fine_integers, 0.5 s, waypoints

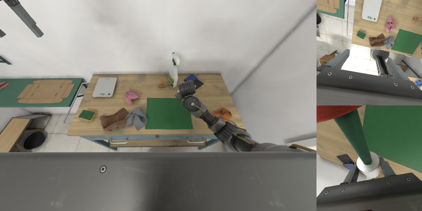R 561 -180 967, 43 -16 -89, -43 83 -36, 57. L 478 429 1414, 0 0 -100, 0 -100 0, 110. Base. Head 0 59. Camera 119 0 1574, 52 0 -86, 0 -100 0
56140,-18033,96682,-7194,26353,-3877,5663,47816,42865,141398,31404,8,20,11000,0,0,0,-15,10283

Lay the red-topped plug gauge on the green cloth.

54078,-8832,92720,-1859,25684,-961,3294,47746,42863,141422,31402,8,32,11000,1,0,-2,-14,10281
